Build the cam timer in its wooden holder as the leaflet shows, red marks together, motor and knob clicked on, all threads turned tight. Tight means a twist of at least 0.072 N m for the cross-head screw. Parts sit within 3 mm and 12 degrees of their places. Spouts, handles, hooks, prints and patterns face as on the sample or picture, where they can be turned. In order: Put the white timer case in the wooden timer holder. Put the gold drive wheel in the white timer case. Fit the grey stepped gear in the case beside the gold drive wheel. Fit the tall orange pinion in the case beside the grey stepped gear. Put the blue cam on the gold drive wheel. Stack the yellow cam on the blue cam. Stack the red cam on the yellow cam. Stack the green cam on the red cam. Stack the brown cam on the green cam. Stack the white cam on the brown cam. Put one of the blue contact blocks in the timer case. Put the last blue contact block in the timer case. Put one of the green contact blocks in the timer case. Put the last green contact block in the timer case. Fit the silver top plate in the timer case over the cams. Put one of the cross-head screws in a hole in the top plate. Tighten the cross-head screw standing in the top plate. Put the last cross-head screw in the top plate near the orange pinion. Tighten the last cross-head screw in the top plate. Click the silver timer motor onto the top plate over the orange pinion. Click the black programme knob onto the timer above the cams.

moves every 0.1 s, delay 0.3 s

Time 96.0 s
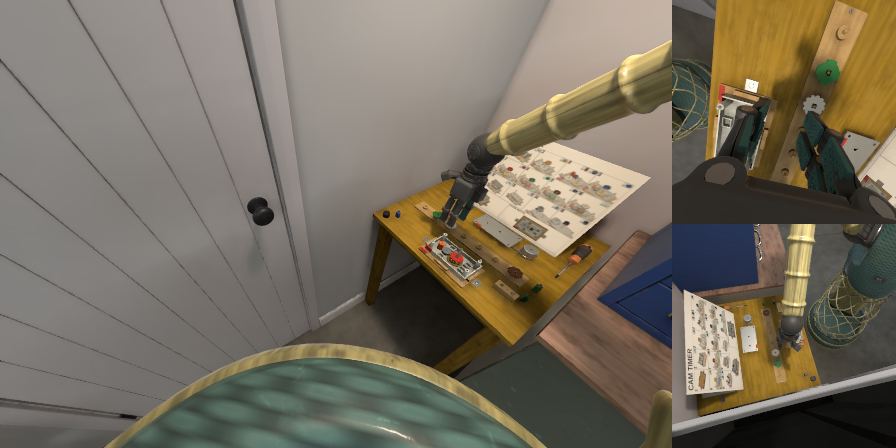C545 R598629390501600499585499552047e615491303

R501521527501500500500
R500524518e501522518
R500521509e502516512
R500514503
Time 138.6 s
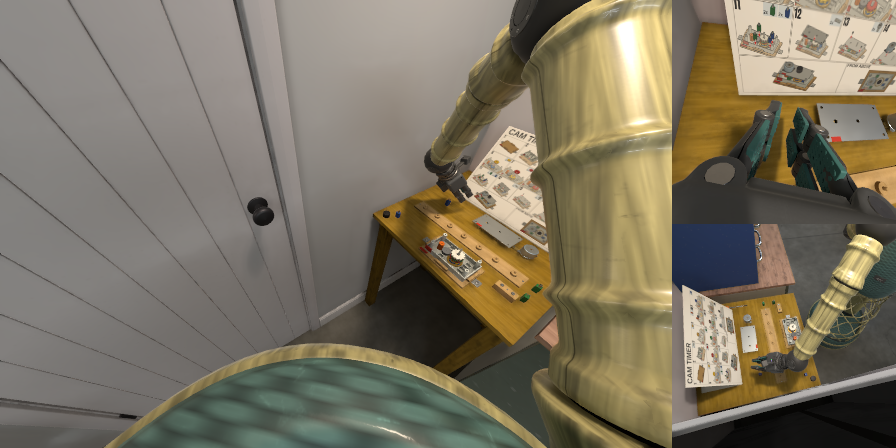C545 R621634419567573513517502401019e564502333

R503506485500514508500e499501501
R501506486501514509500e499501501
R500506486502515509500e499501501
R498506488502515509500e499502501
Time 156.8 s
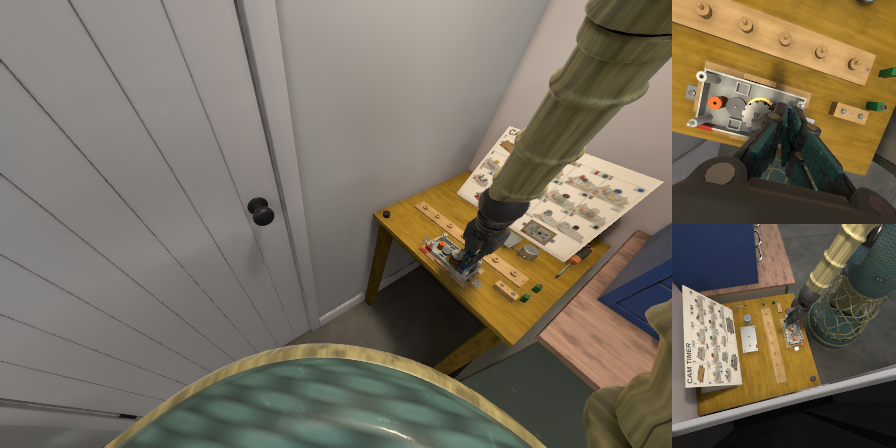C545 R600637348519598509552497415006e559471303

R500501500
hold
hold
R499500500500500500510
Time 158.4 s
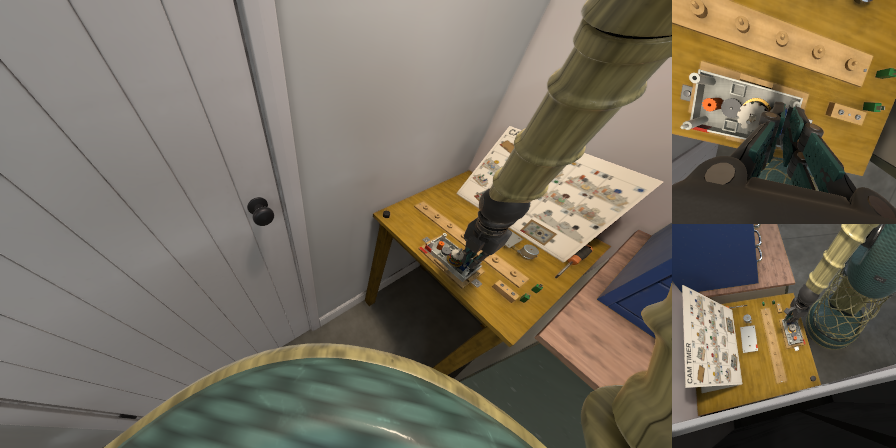C545 R602633347519598508552497415010e560469300

R550503487497497505500e564503483
R548504486497497505515e559506483
R545504486497497505500
R544505487498497504500
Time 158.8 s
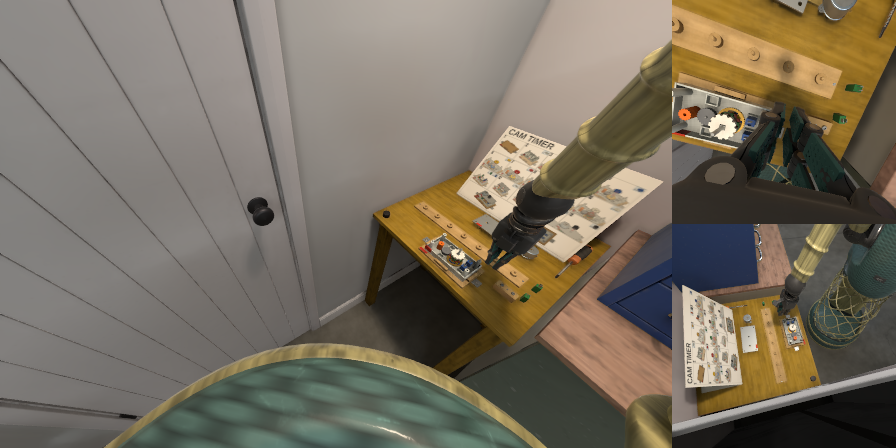C545 R619631343512599505556498417010e584468292

R543507487498498504500
R538508488498498504500
R532510490498498503500
R523511493498498502500
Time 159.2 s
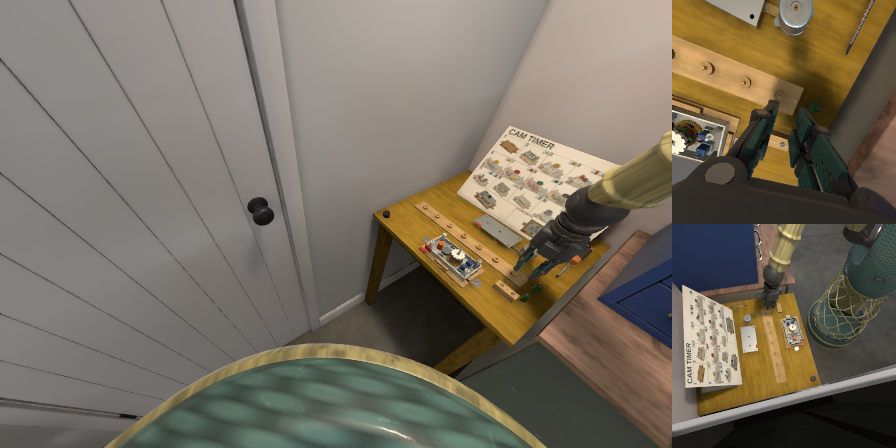C545 R641634336503600502559500420025e607472283

R511511497
R503508499
R499503500
hold
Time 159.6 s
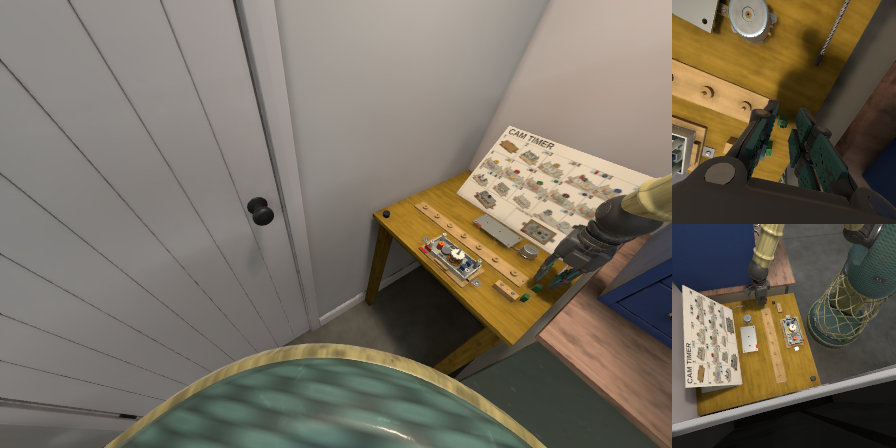C545 R649639333500600500561500421025e619477281

hold
hold
R499500501
hold
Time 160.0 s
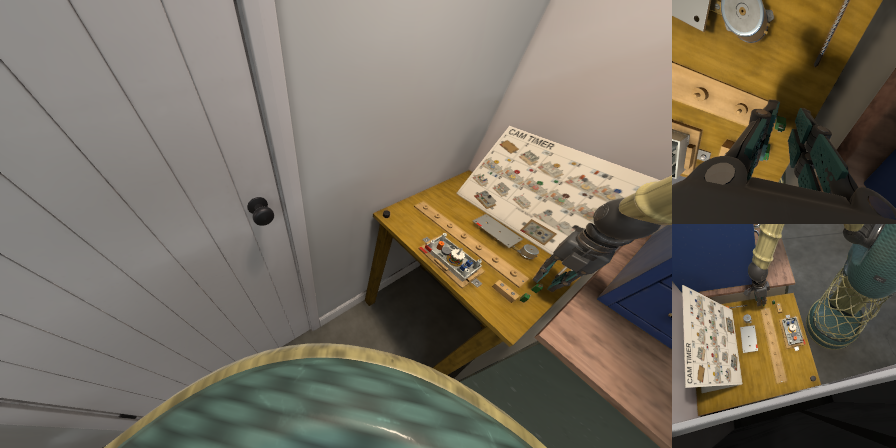C545 R649639333500600500561500421025e619478282

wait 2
R499504500
R499510500500499500500
R500513500500498500500
R500511500
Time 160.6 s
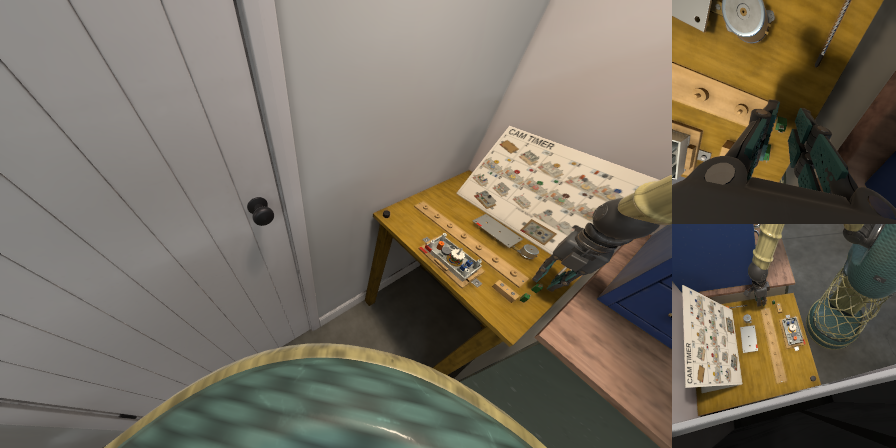C545 R649640334500600500561500421025e619478282

R500506499
hold
hold
R499499500500500500485
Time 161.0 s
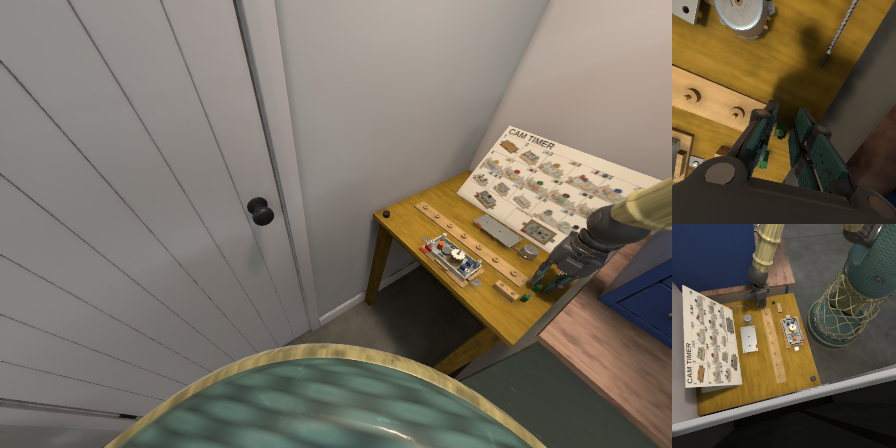C545 R649644333500600500563500422025e621481285

hold
hold
hold
R500499500
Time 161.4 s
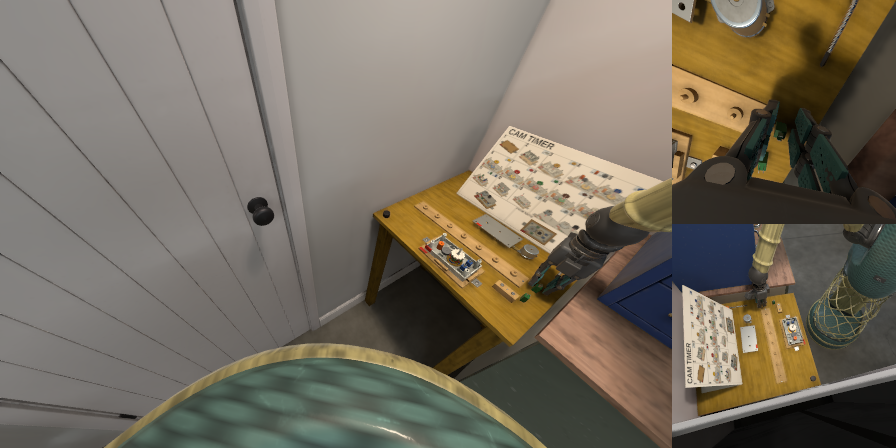C545 R649645333500600500563500422015e621481285

R500494500500500500495
R497488502
R487483509
R475480517500502499500
R465480525500503499500
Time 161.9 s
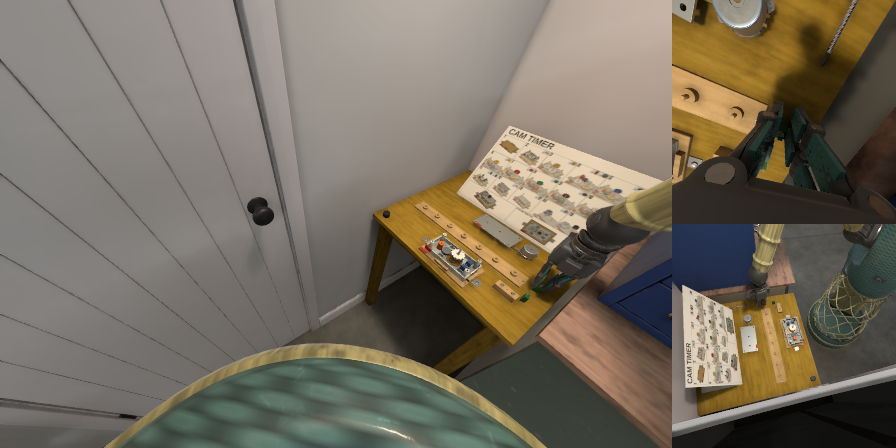C545 R649642334500600500563500422014e620479283

R459481529500503500500
R457483530500503501500e470491511
R456484531500504501500e471493511
R457486531500504501500
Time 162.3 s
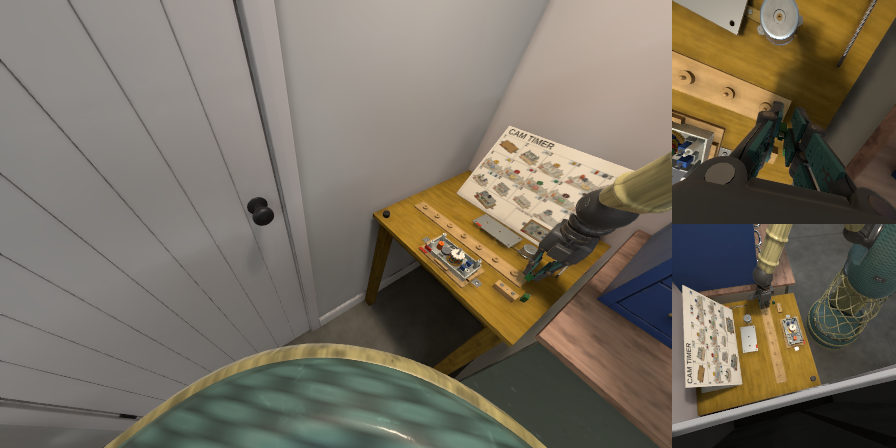C545 R638635342501600500560499420014e606474288

R458488530500503501500
R460490529501503500500
R462493527501503500500
R465500525
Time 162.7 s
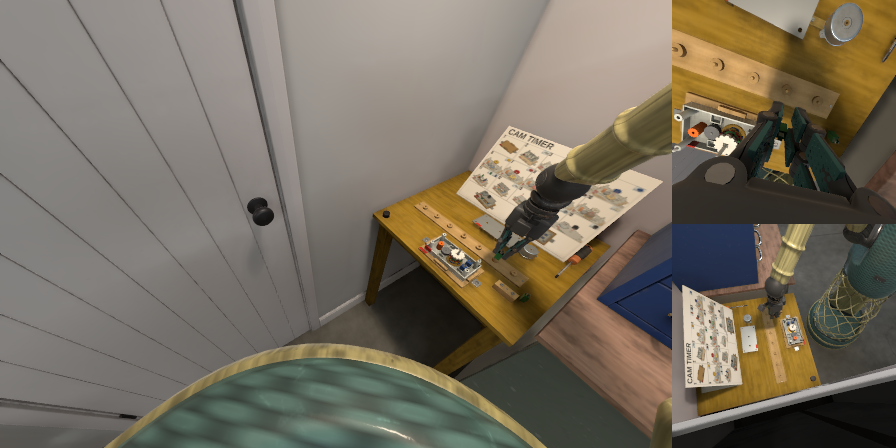C545 R619629355501600499556499417014e592472294

R471507521500502501500
R483515512
R494520504
R500519501
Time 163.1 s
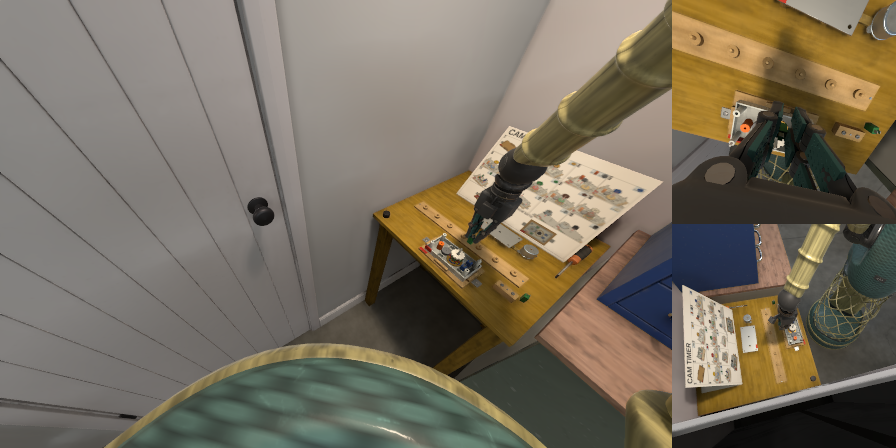C545 R602628368501600499553499415014e581473301

R500514500
R500507500
R500502499
hold
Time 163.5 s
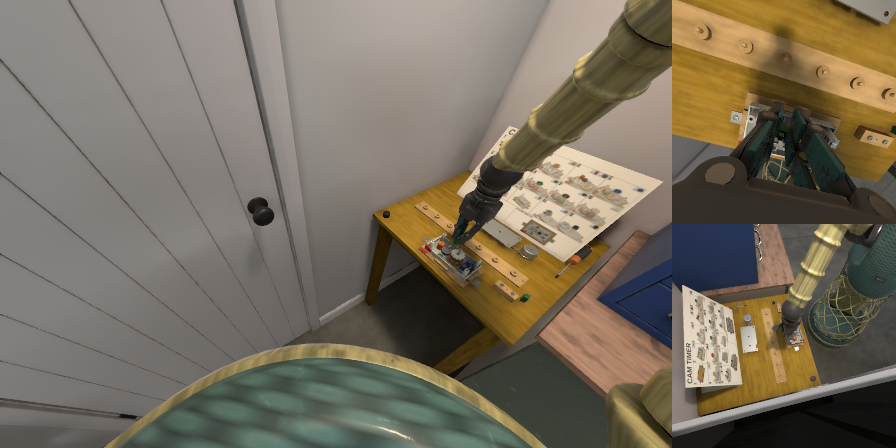C545 R600635369500600500552500415014e581477306

hold
hold
hold
hold
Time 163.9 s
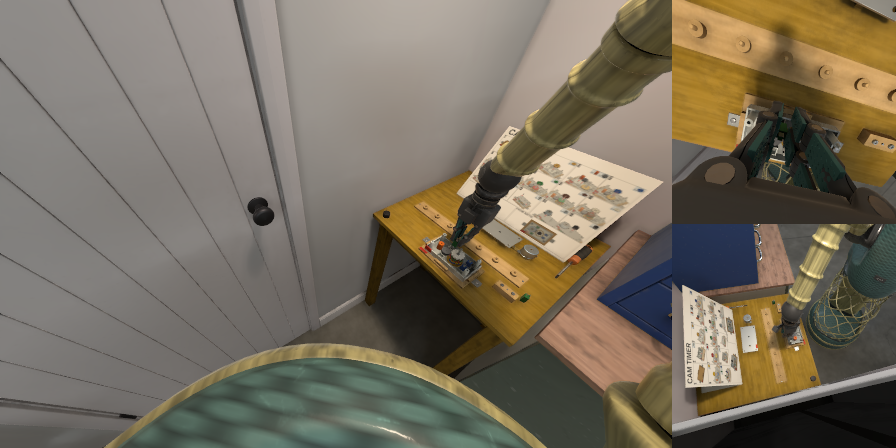C545 R601636369500600500552500415014e582478307

R499504500501499500500
R498508501
R498509500501499500500
R499507500
R499507500
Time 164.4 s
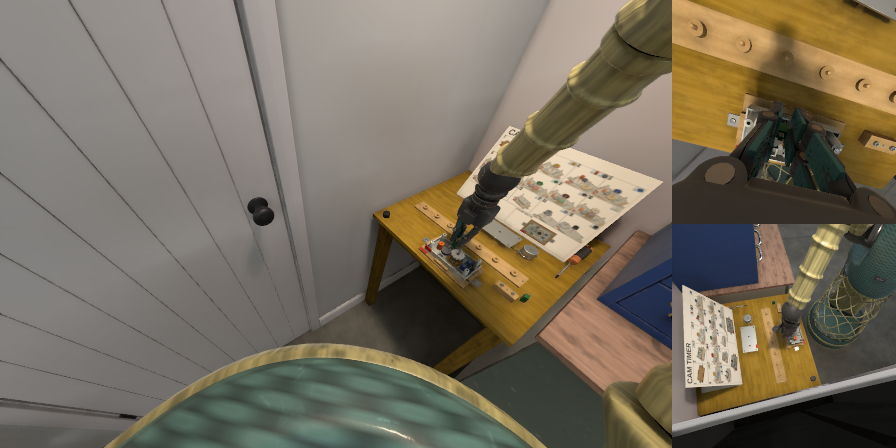C545 R600639369500600501553500415014e582478307

R500507500
R500505500
hold
R499499500500499500500
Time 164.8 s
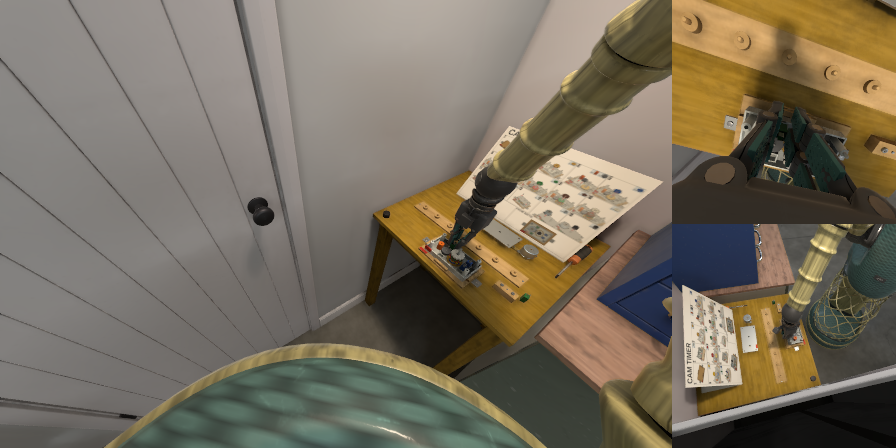C545 R600641369500600501554501416014e583480309

hold
R500500500500500500510
R500500500500501500504
hold
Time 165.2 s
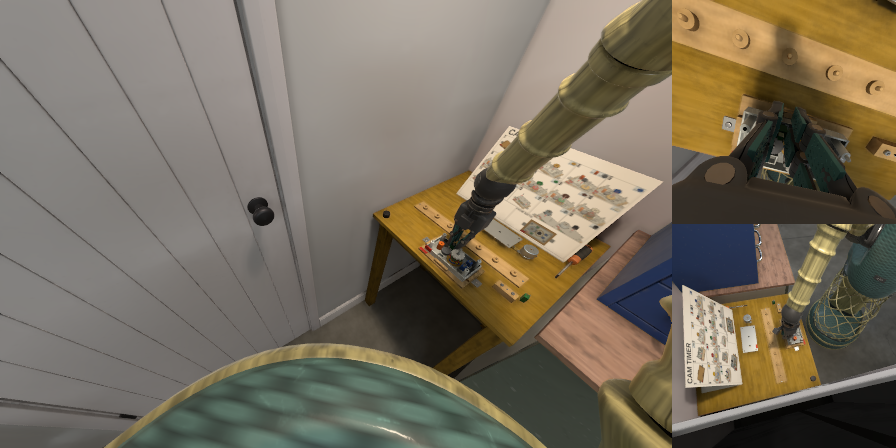C545 R600642369500600501554501416014e583481310

hold
R500498500
R500494500
R500488499
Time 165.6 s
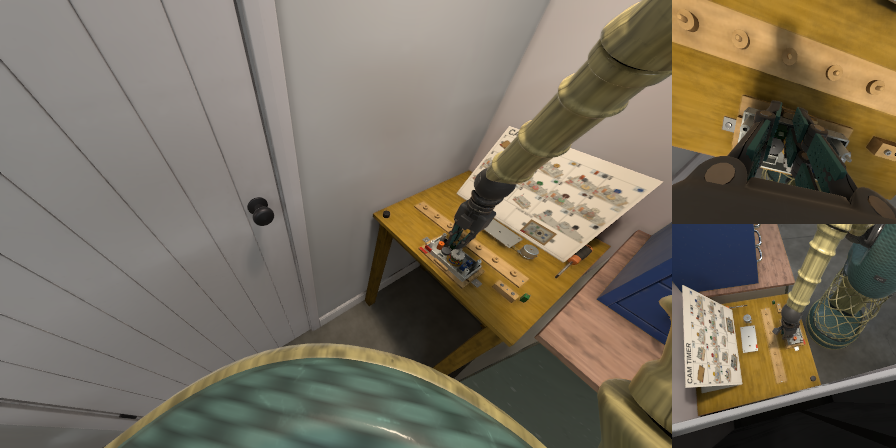C545 R600642369500600501553501416018e583481310

R501478497500502500500
R504470493500505500497
R512473483500515500500
R519483472499525500500
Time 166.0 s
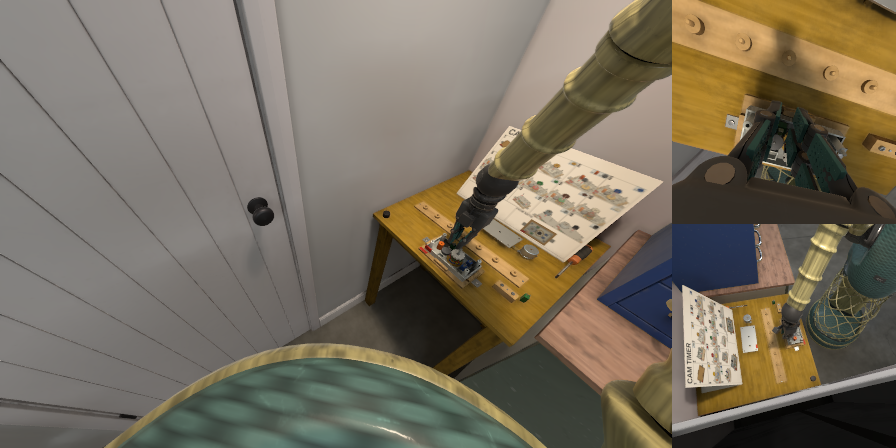C545 R600637368500600501553501415018e582477306

R524493468499529500500
R525498467500530500500e501492488
R524501466500530500500
R524502465499530500500
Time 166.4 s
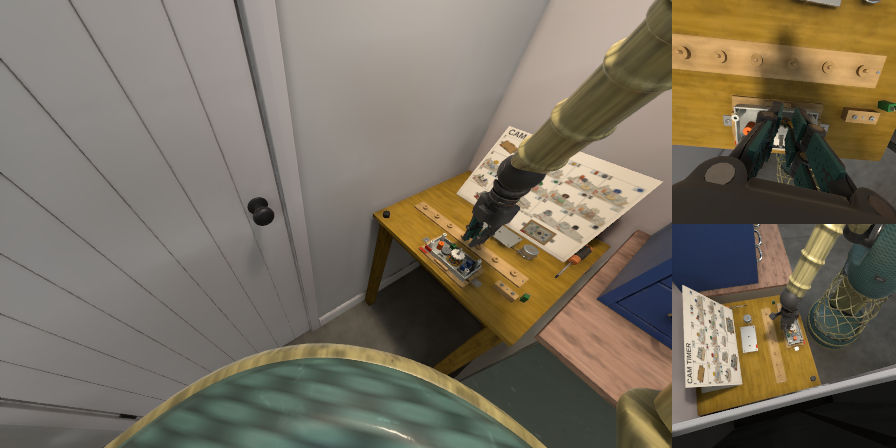C545 R608628358500600501523501403015e579471298

R525503466499530500500
R525505466499530500500
R524508466499530500500
R523510468499529499500
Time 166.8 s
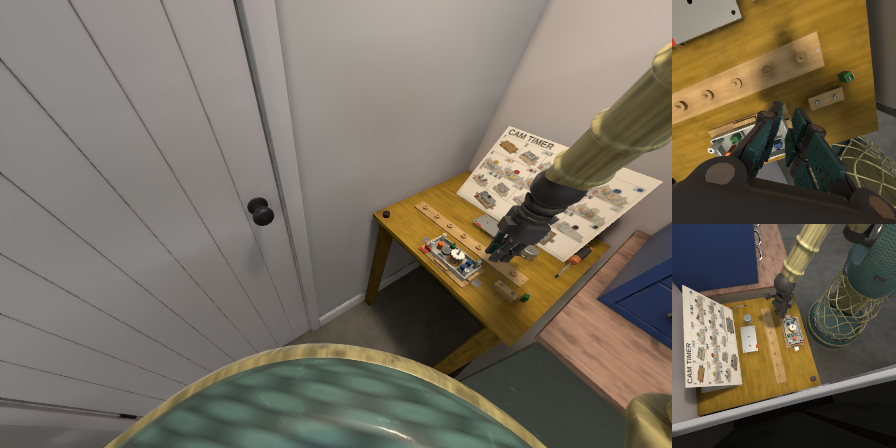C545 R618629343500600501478501402015e581468294

R520514473499524499500
R515518479500519499500
R509518487500511500500
R503513495499504500500
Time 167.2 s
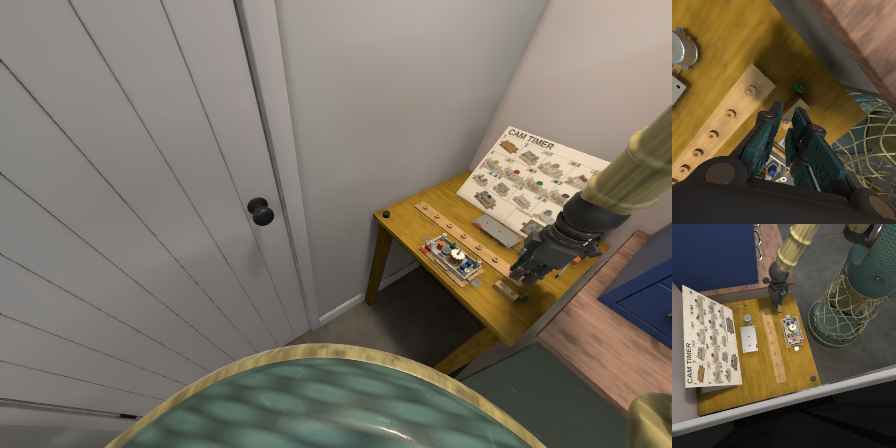C545 R629635329500600500437500422015e585470295

R500506500
hold
R499500500
hold
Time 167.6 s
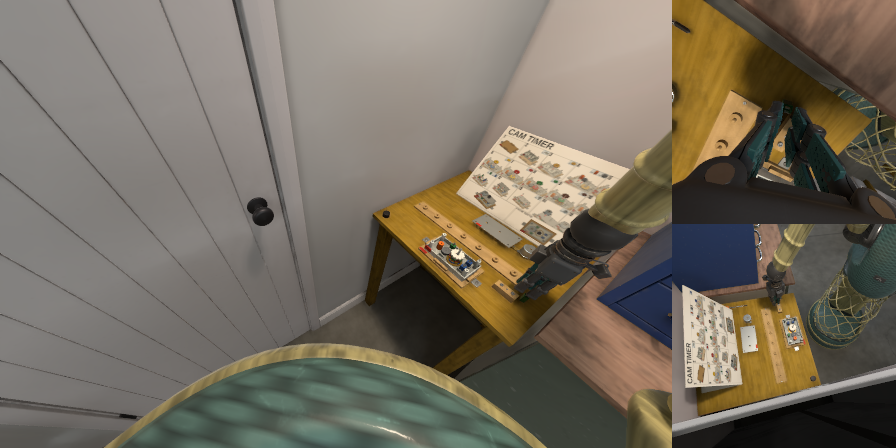C545 R631640326500600500432500427015e589473298

hold
hold
R499499500
hold
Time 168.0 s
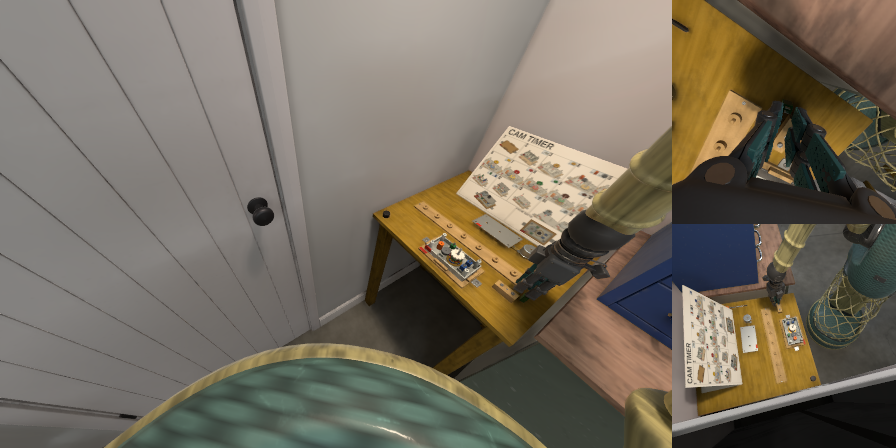C545 R631640326500600500432500426015e589473298

hold
R499503500
R499506500
R500508500
R500507500
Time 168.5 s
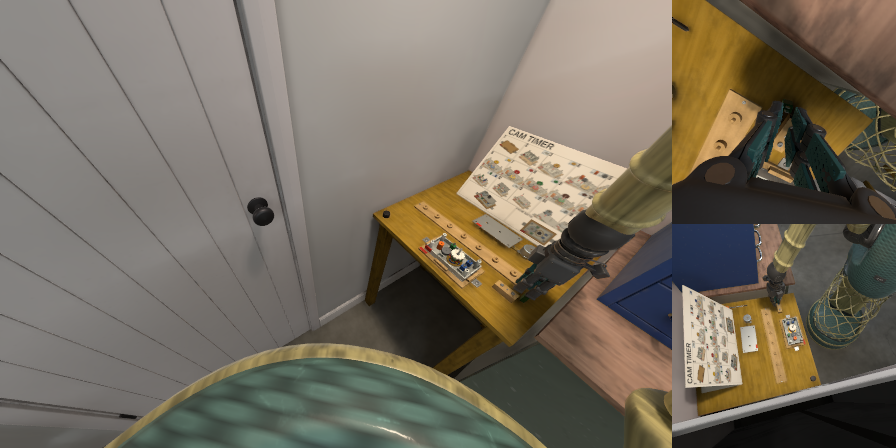C545 R630640326500600500432500426015e589473298

R500504499
hold
hold
R500500500500500500485
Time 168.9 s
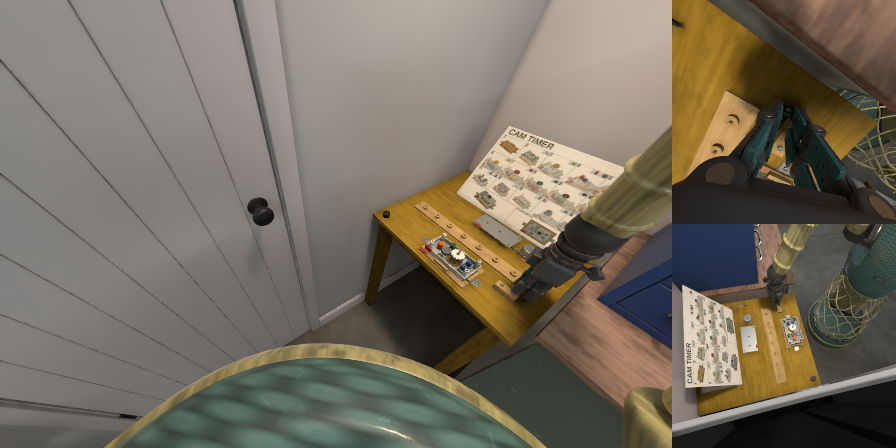C545 R630643326500600500432500426015e591475299

hold
hold
hold
R499499500
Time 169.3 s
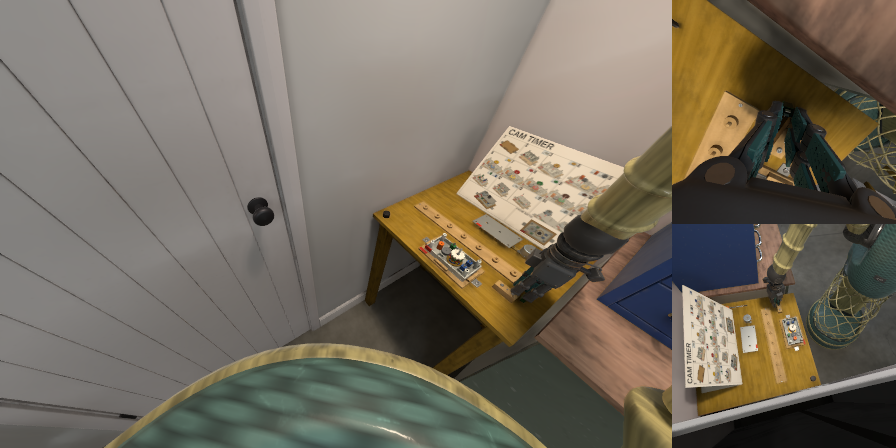C545 R631643326500600500432500426006e591475299

R499495500
R500488500
R499477500
R498467500500499500500
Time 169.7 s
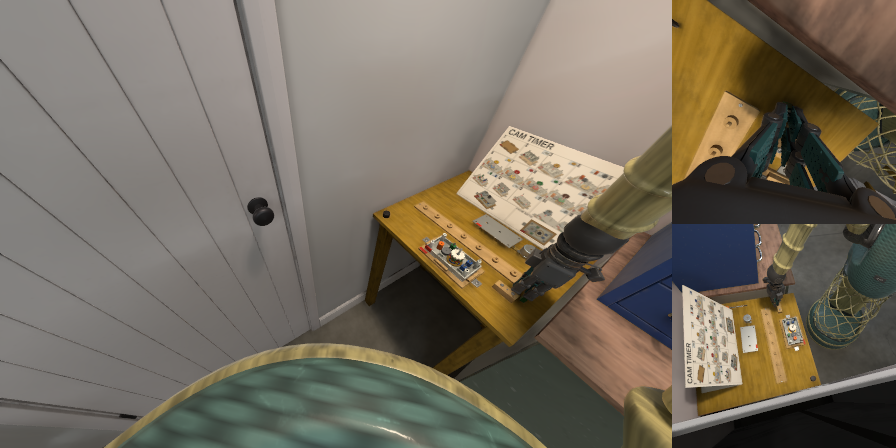C545 R630642326500600500432500426006e591475299

R495457502500496500500
R490455506500493500500e468477474
R478470513500484500500
R468489520500476500500
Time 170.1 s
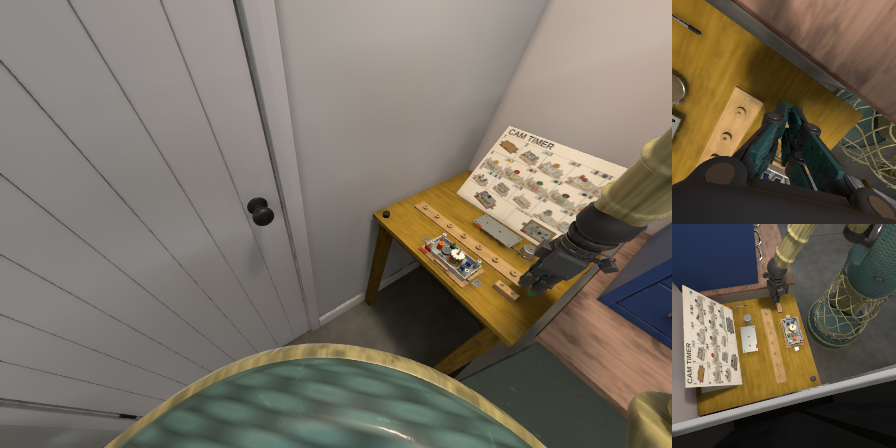C545 R630629327500600500434500425006e581467292

R461503524500472500500
R457506524500471500500
R454503522500470501500
R453498522500470501500
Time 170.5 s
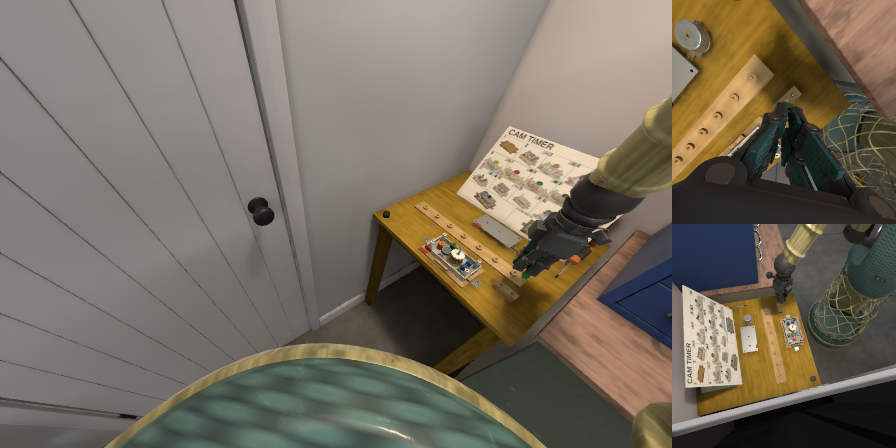C545 R617622334501600500461500408006e572463287

R455497523500470501500
R457498524500470501500
R462501525501470501500
R469505525501471501500
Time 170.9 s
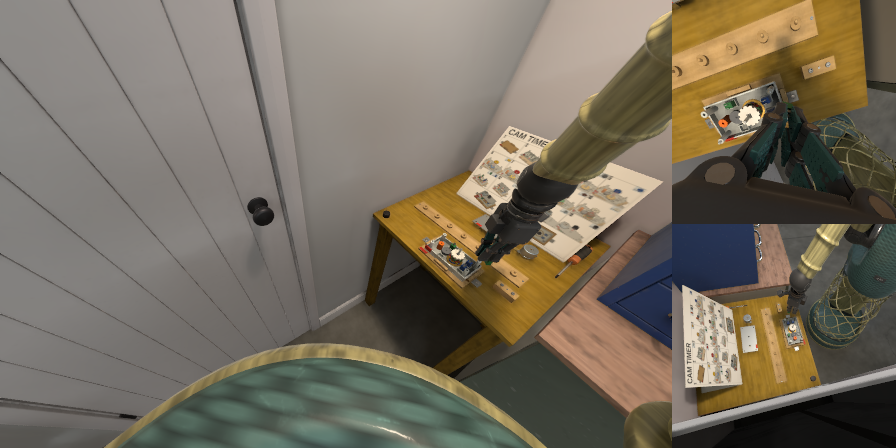C545 R596622345501600499510499401006e566463289

R476511523500475501500
R483517519500481501500
R491520511501489500500
R497521503501496500500
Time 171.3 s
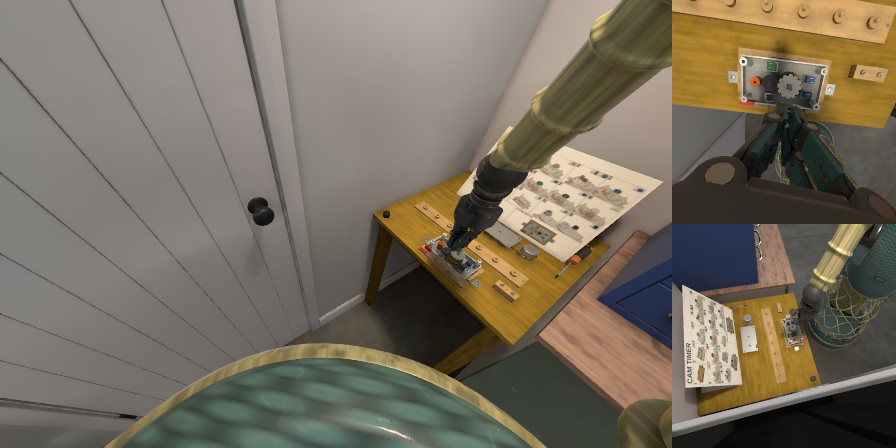C545 R584624355501600499545499411006e566465293

R499517500
R500513500
R500506500
hold
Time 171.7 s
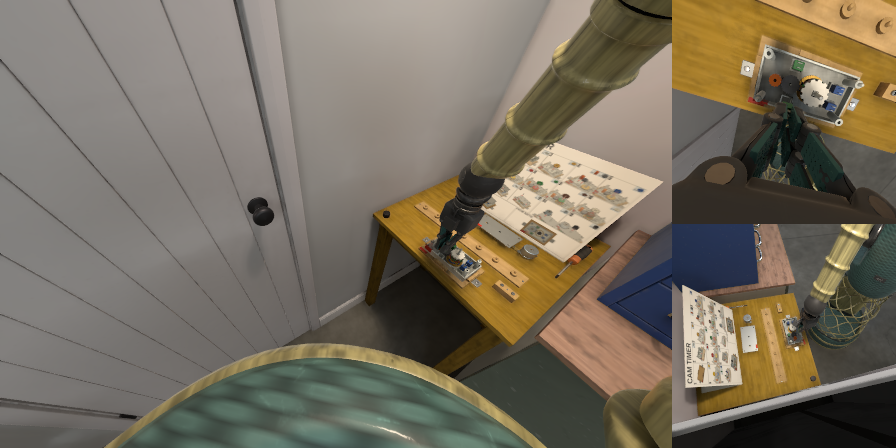C545 R582633357501600500554500416006e568470300

hold
R500500499
hold
R500500500
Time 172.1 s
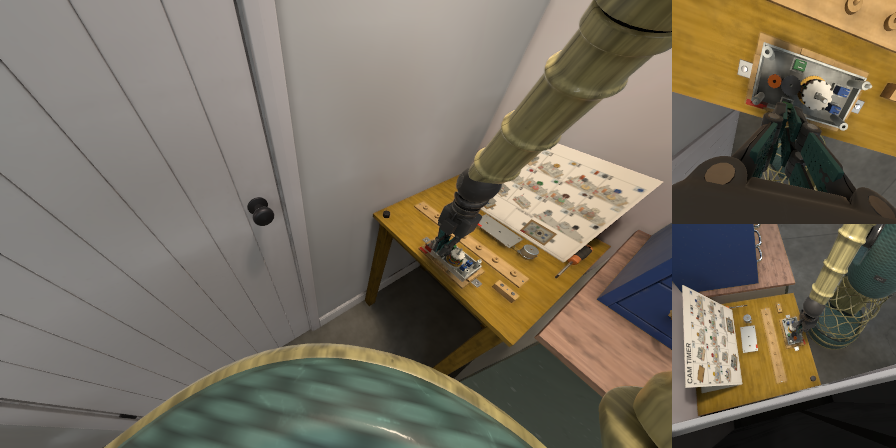C545 R582634357501600500554500416006e568471301

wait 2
R500504500
R500508500
R500510500
R500509500
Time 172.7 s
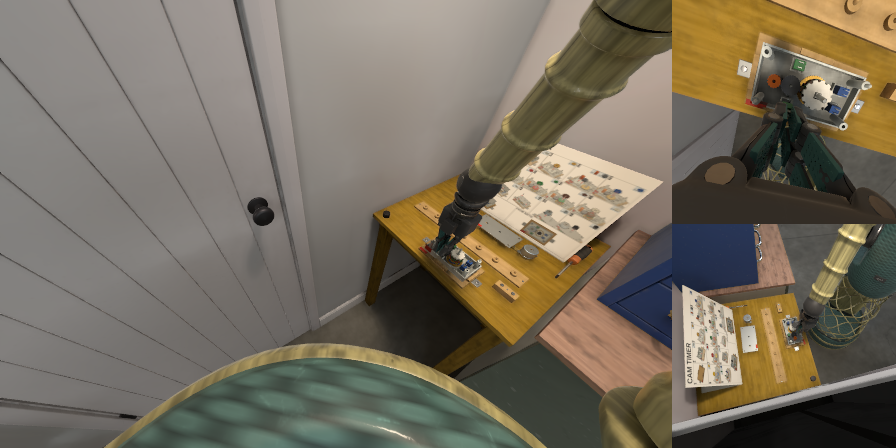C545 R582635357501600500554500416006e569471302

R500507500
R499506500
R499504500
hold
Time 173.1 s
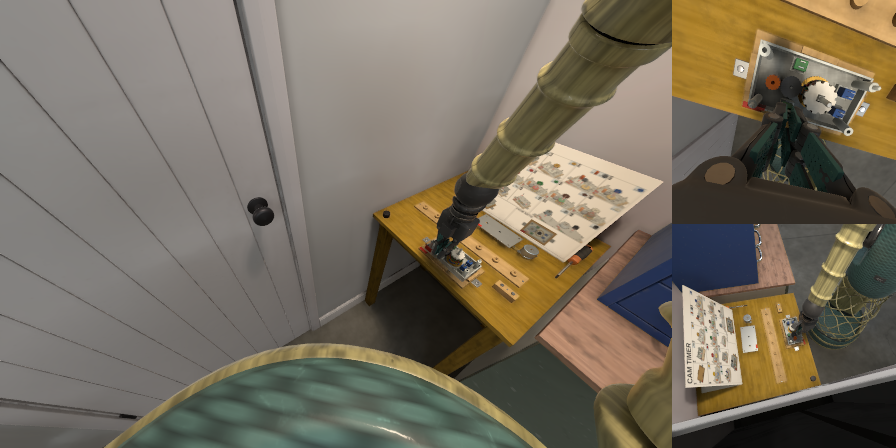C545 R582639357501600500554500416006e569474305

hold
R500500500500501500510
R500500500500501500504
R499499500
